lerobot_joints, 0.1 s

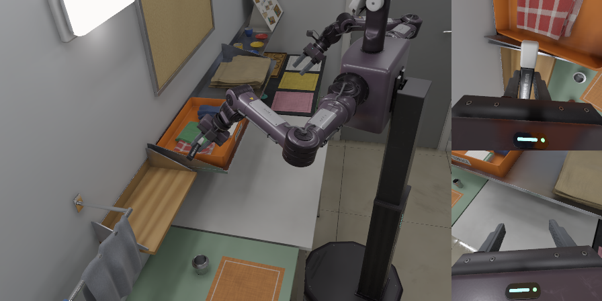R joints 99 101 -89 138 -50 11 88, 431 -232 488, 53 52 -67, 71 -70 1, 79. L joints 93 91 -83 118 -70 -31 38, 512 474 477, 63 33 -71, -69 -20 -70, 23. Torso joints 942. Base. Camera -275 1375 1324, 48 -65 -59, -84 -54 -8
{"right_j1.pos": 98.8, "right_j2.pos": 101.2, "right_j3.pos": -88.8, "right_j4.pos": 137.6, "right_j5.pos": -49.6, "right_j6.pos": 10.5, "right_j7.pos": 87.8, "right_grip.pos": 72, "left_j1.pos": 93.2, "left_j2.pos": 91.2, "left_j3.pos": -83.2, "left_j4.pos": 117.6, "left_j5.pos": -69.7, "left_j6.pos": -30.8, "left_j7.pos": 38.5, "left_grip.pos": 21, "t1.pos": 942.3, "forward.pos": 0.0, "left.pos": 0.0, "turn_left.pos": 0.0}

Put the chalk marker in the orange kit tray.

{"right_j1.pos": 98.8, "right_j2.pos": 101.2, "right_j3.pos": -88.8, "right_j4.pos": 137.5, "right_j5.pos": -49.6, "right_j6.pos": 10.6, "right_j7.pos": 87.8, "right_grip.pos": 72, "left_j1.pos": 93.5, "left_j2.pos": 84.7, "left_j3.pos": -81.9, "left_j4.pos": 116.0, "left_j5.pos": -76.7, "left_j6.pos": -30.4, "left_j7.pos": 44.6, "left_grip.pos": 19, "t1.pos": 942.3, "forward.pos": 0.0, "left.pos": 0.0, "turn_left.pos": 0.0}
